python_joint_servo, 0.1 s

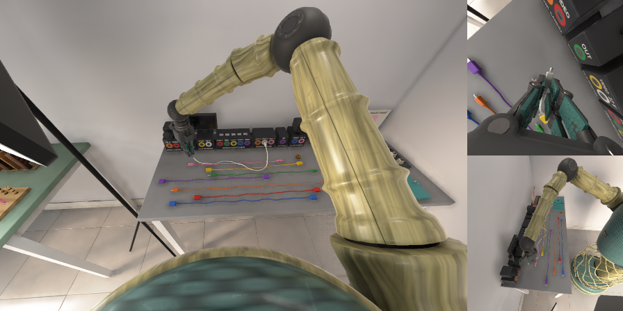R joints 119 -3 47 86 -51 -53 26, 738 197 84, 3 3 -100, 64 -77 0, 11. Torso joints 593. Base. Camera 131 -4 644, 71 -3 -71, -5 -100 0
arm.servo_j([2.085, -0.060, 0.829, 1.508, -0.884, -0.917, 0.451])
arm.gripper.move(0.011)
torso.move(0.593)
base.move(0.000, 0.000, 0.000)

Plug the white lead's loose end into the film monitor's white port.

arm.servo_j([2.127, -0.041, 0.772, 1.558, -0.850, -0.872, 0.653])
arm.gripper.move(0.000)
